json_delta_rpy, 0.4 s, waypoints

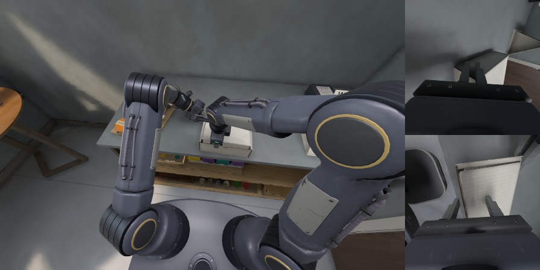R 416 -12 97, 22 -2 -97, 97 -7 22, 62. L 559 40 48, -4 -76 -64, -5 -64 77, 12. Base. Head 7 54. Camera 45 9 635, 58 7 -81, 12 -99 0

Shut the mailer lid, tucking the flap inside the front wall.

{"right": {"position": {"x": -1.9, "y": 0.9, "z": -14.3}, "rotation": {"roll": 0.9, "pitch": 10.9, "yaw": 0.0}}, "left": {"position": {"x": -0.8, "y": -1.0, "z": -0.4}, "rotation": {"roll": -0.1, "pitch": 0.0, "yaw": -0.1}}, "base": {"forward": 0.1, "left": 0.0, "turn_left": 0.0}, "head": {"pan": 0.1, "tilt": 0.0}}
